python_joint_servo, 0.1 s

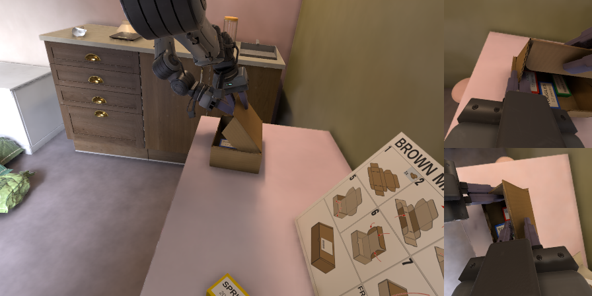R joints 21 33 -97 108 12 -52 -4, 231 16 156, 35 39 -85, 93 -3 36, 28. L joints -32 5 -43 70 48 26 20, 210 100 96, 94 -2 -34, -2 -100 1, 6. Torso joints 698. Base. Camera 281 -773 474, -10 85 -52, 98 17 10
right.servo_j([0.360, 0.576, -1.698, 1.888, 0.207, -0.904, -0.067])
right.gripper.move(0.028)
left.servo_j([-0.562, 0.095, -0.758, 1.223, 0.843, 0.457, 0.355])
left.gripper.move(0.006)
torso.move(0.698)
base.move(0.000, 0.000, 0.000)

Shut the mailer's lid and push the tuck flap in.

right.servo_j([0.359, 0.575, -1.701, 1.886, 0.213, -0.901, -0.069])
right.gripper.move(0.022)
left.servo_j([-0.561, 0.097, -0.758, 1.219, 0.842, 0.466, 0.360])
left.gripper.move(0.018)
